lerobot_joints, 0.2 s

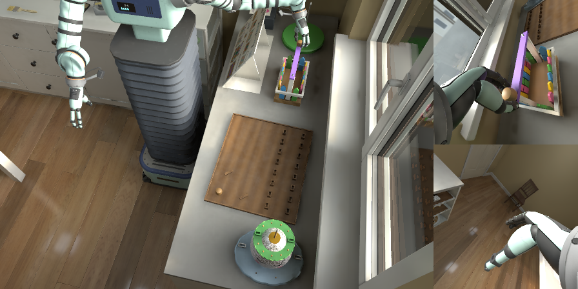R joints 33 14 -25 115 57 -133 87, 454 -100 365, 0 0 -100, 100 0 0, 81, tips 13 -10 103, 18 89 104, 3 90 105. L joints -44 11 91 74 102 -91 -41, -233 622 205, 0 -1 -100, -75 -66 1, 34, tips 13 -17 104, 18 -63 105, 3 -63 105. Torso joints 439. Base. Camera 1093 557 1405, -50 -14 -85, -22 98 -3
{"right_j1.pos": 32.7, "right_j2.pos": 14.3, "right_j3.pos": -25.3, "right_j4.pos": 114.7, "right_j5.pos": 56.5, "right_j6.pos": -132.9, "right_j7.pos": 86.5, "right_grip.pos": 100, "right_thumb_x.pos": 12.7, "right_thumb_y.pos": -10.4, "right_thumb_z.pos": 103.3, "right_index_x.pos": 17.8, "right_index_y.pos": 89.0, "right_index_z.pos": 104.3, "right_middle_x.pos": 3.4, "right_middle_y.pos": 89.6, "right_middle_z.pos": 105.3, "left_j1.pos": -44.2, "left_j2.pos": 10.9, "left_j3.pos": 90.9, "left_j4.pos": 73.8, "left_j5.pos": 102.4, "left_j6.pos": -91.2, "left_j7.pos": -41.2, "left_grip.pos": 42, "left_thumb_x.pos": 12.9, "left_thumb_y.pos": -16.5, "left_thumb_z.pos": 104.4, "left_index_x.pos": 18.0, "left_index_y.pos": -63.0, "left_index_z.pos": 105.3, "left_middle_x.pos": 3.2, "left_middle_y.pos": -63.1, "left_middle_z.pos": 105.3, "t1.pos": 439.1, "forward.pos": 0.0, "left.pos": 0.0, "turn_left.pos": 0.0}

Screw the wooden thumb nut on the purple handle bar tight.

{"right_j1.pos": 32.8, "right_j2.pos": 14.2, "right_j3.pos": -25.3, "right_j4.pos": 114.7, "right_j5.pos": 56.6, "right_j6.pos": -133.0, "right_j7.pos": 86.6, "right_grip.pos": 100, "right_thumb_x.pos": 12.6, "right_thumb_y.pos": -10.3, "right_thumb_z.pos": 103.3, "right_index_x.pos": 17.8, "right_index_y.pos": 89.0, "right_index_z.pos": 104.3, "right_middle_x.pos": 3.4, "right_middle_y.pos": 89.6, "right_middle_z.pos": 105.3, "left_j1.pos": -42.1, "left_j2.pos": 4.9, "left_j3.pos": 91.6, "left_j4.pos": 83.7, "left_j5.pos": 89.1, "left_j6.pos": -80.4, "left_j7.pos": -24.5, "left_grip.pos": 45, "left_thumb_x.pos": 13.0, "left_thumb_y.pos": -15.3, "left_thumb_z.pos": 104.4, "left_index_x.pos": 18.0, "left_index_y.pos": -62.6, "left_index_z.pos": 105.3, "left_middle_x.pos": 3.3, "left_middle_y.pos": -63.5, "left_middle_z.pos": 105.3, "t1.pos": 438.9, "forward.pos": 0.1, "left.pos": 0.0, "turn_left.pos": 0.0}
